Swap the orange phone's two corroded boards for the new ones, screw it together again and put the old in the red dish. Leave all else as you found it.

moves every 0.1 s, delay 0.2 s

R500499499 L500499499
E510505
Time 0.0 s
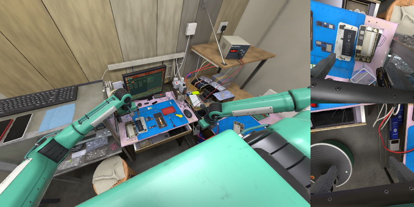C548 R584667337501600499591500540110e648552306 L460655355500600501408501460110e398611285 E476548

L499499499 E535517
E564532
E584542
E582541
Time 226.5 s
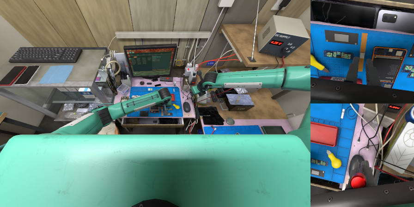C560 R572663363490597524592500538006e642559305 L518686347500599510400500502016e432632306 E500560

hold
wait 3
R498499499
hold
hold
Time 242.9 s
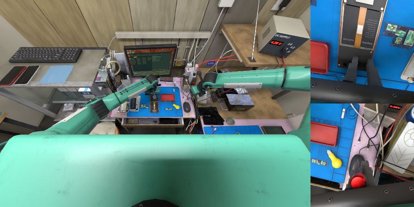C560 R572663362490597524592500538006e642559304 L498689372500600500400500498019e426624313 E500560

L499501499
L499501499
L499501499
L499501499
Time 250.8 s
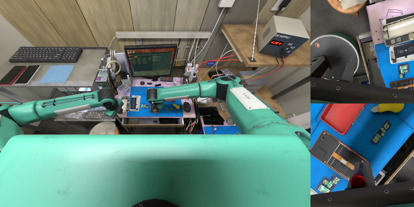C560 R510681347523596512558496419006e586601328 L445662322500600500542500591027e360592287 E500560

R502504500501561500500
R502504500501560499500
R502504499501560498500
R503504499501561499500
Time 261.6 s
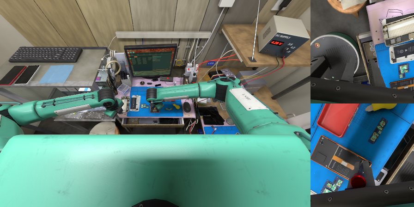C560 R510681346517597519580498440006e589597329 L445662322500600500542500591027e360592287 E500560

R501499499500443501500
R501499499499444501500
R502500500499450501500
R501500499500457501500
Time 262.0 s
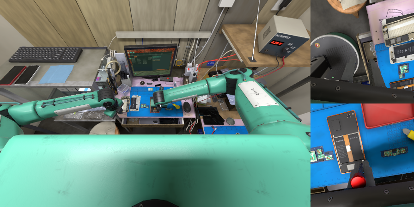C560 R511681346497597524598498519006e596587331 L445662322500600500542500591027e360592287 E500560

R501501499500469501500
R501501499500480501500
R502501499500490500500
hold
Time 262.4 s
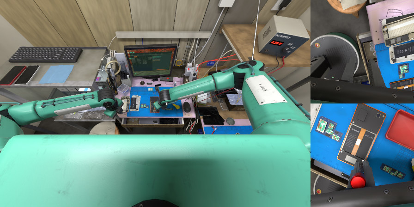C560 R511681346485597519578500563006e599581332 L445662322500600500542500591027e360592287 E500560

hold
hold
R501499500
R501498500
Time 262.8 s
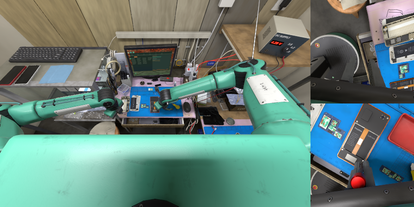C560 R511681346484597518576500565006e600580332 L445662322500600500542500591027e360592287 E500560

R501500500
R501501499
hold
R501501499
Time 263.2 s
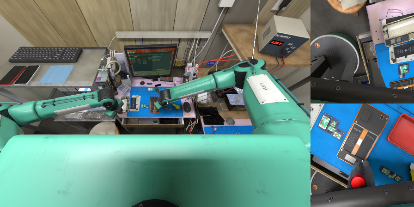C560 R511681347485597518576500565006e599580332 L445662322500600500542500591027e360592287 E500560

hold
hold
R500499499
R500498499
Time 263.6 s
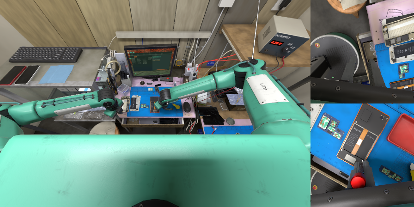C560 R511681347485597518576500565006e599580332 L445662322500600500542500591027e360592287 E500560

R500499499
R501501499
hold
R501501498
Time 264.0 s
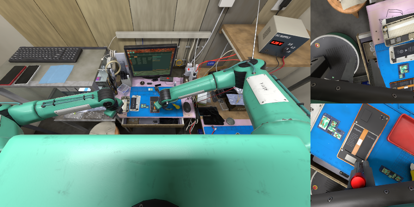C560 R511681347485597518576500565006e599580332 L445662322500600500542500591027e360592287 E500560

hold
hold
R501503498500512500500
R502505498499527500500
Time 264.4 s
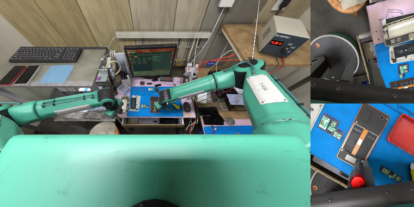C560 R511681347485597519576500565006e599580332 L445662322500600500542500591027e360592287 E500560

R501505498499542499500
R501505499499553499500
R501505499500559499500
R501505499500561499500
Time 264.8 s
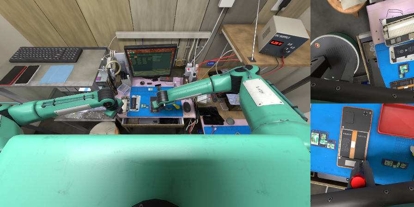C560 R511681347498597524599499515006e596589330 L445662322500600500542500591027e360592287 E500560

R501505499500560499500
R501505499500561499500
R501505499500560500500
R501505499501561500500
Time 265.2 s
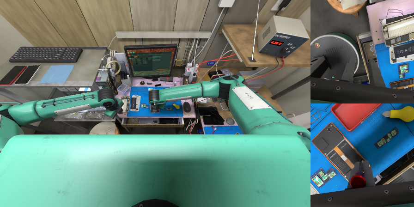C560 R511681347519597517575497433006e588600328 L445662322500600500542500591027e360592287 E500560

R502505499501560499500
R502505499501561499500
R502505499501560500500
R502505499501560500500
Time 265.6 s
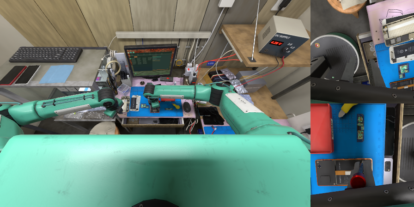C560 R511681347528596496495497400006e583609324 L445662322500600500542500591027e360593287 E500560

R502505499501560499500
R502505499501561499500
R502505499501560499500
R502505499501561499500
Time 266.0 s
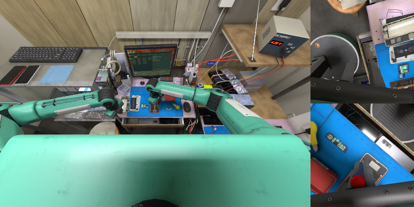C560 R510681347517596477421499439006e584616319 L445662322500600500542500591027e360593287 E500560

R503505498501561499500e514523475
R502505498501561498500e515524472
R502505498501560498500e515522471
R502505498500561498500e515522470
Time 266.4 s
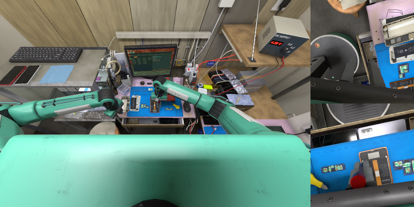C560 R510682347495596473402501522006e590625309 L445662322500600500542500591027e360593287 E500560

R503505498500560499500e512523468
R503505498500558499500
R502505498500548499500
R502505498499535498500
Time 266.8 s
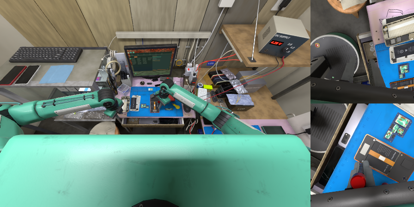C560 R510681347477596487454501589006e596634296 L445662322500600500542500591027e360592287 E500560

R502505498499520498500
hold
hold
hold
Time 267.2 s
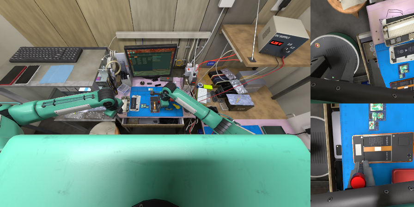C560 R510681347475597495485501599006e596637291 L445662322500600500542500591027e360593288 E500560

R502501499
R501498499500499499500
R500498499500489500500
R500497499500475501500
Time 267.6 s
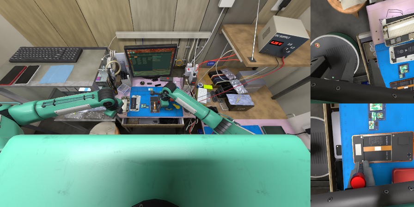C560 R510681347475597494485502599006e596637291 L445662322500600500542500591027e360592287 E500560

R501498500499459501500
R501499500499448501500
R500499500500442501500
R500499499500440501500
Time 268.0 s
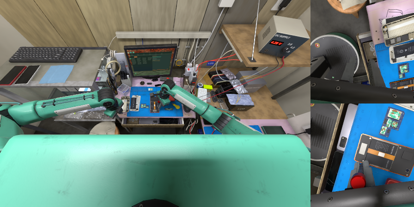C560 R510681347481596481435503576006e595631301 L445662322500600500542500591027e360592287 E500560

R501498499500441501500
R501498499500440502500e481481524
R501499499500441502500
R500499499500441501500
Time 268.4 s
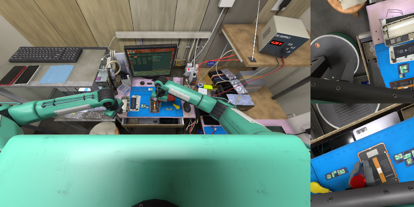C560 R511681347501596472400501498006e589622312 L445662322500600500542500591027e360592287 E500560

R500499500500441501500
R500499499499440501500
R501499499499441501500
R501499499500440502500
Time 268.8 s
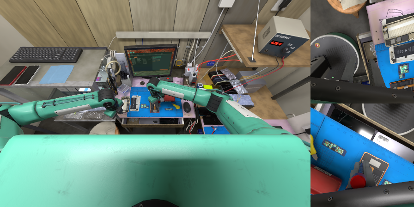C560 R510681347522596481437499423006e583614320 L445663322500600500542500591027e360593287 E500560

R501499499500440502500e503484510
R501499498499440501500
R501499498499440501500
R501499499499441502500
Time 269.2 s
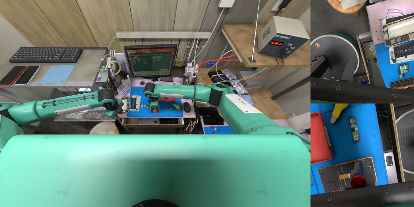C560 R510681347527596503520498402006e584606325 L445663322500600500542500591027e360593287 E500560

R501499499499441502500
R501499499500442501500
R501500499500449501500
R501501499499455501500
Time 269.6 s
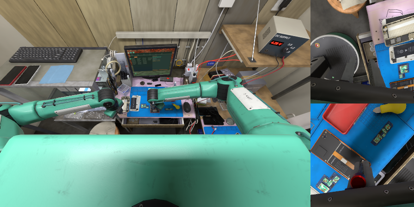C560 R511681347514597521587498451006e590596329 L445663322500600500542500591027e360593287 E500560

R501501499499468501500
R501501499500480500500
R501501498500490500500
hold
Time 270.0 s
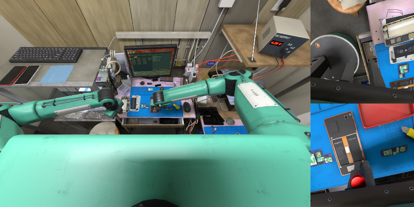C560 R511682347501597524600499500006e595591330 L445663322500600500542500591027e360593287 E500560

hold
R501503499499512500500
R502505499499527499500
R501505499500543499500
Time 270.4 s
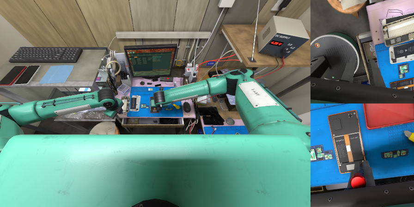C560 R511682347502597524600499497006e595591330 L445663322500600500542500591027e360593287 E500560

R501505499500553499500
R501505499500558499500
R502504499500560499500
R502504499501561499500
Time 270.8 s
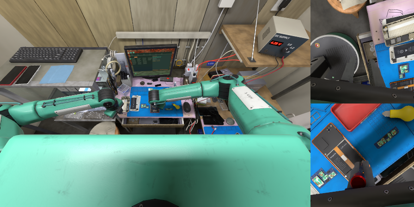C560 R511682347519597517575497434006e588600328 L445663322500600500542500591027e360593287 E500560

R502504499501561500500
R502504499501560499500e492525487
R502504499501561499500e495524486
R502504498501560499500e498522486
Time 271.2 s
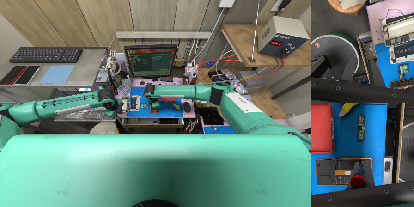C560 R511681347527596496497497400006e583609324 L445663322500600500542500591027e360593287 E500560

R502504498501560499500e502520485
R502503498501561499500e505520484
R502503498501560498500
R502503498500560498500
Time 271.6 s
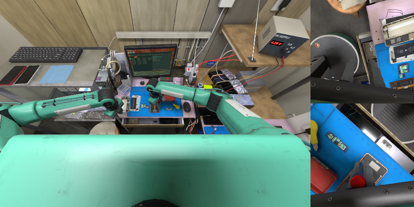C560 R511681347517596477422499437006e584616318 L445662322500600500542500591027e360593287 E500560

R502503498500560499500
R502503498500561498500e514523474
R502503498500559498500
R502503498500548498500
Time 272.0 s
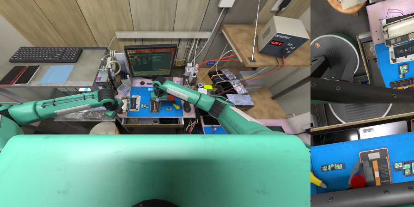C560 R510681347495596472402501519006e590624310 L445662322500600500542500591027e360593287 E500560

R502503499500536499500
R502503499500520499500
hold
hold
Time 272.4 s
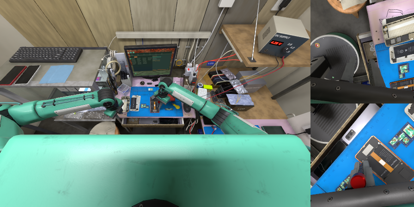C560 R510681347483596479424501565006e594630302 L445662322500600500542500591027e360593287 E500560

R501501499499502499500
R501498499
R501495499500502500500
R500492499501499500500
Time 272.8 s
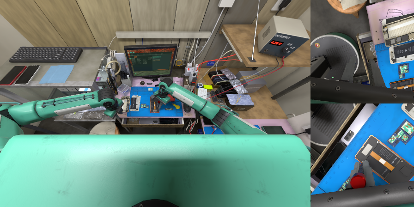C560 R510681347484596478425502566006e594630302 L445662322500600500542500591027e360592287 E500560

R500494497502489500500
R499496497504477500500
R498497498503461499500
R496497498501450499500
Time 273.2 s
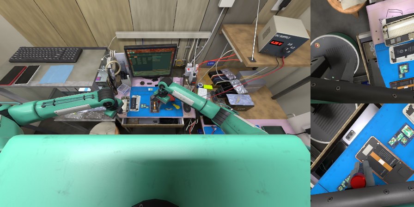C560 R510679346487597479415500553006e594628304 L445662322500600500542500591027e360592287 E500560

R494496499500445499500
R494496499500443499500
R493495499500443498500e477482521
R492495499500444498500
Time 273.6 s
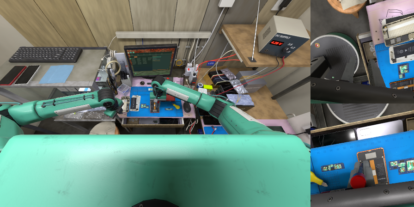C560 R508678346507597477402501478006e587619315 L445662322500600500542500591027e360592287 E500560

R491496498499444499500
R491497499499444499500
R491498499500443499500
R491499499500443499500
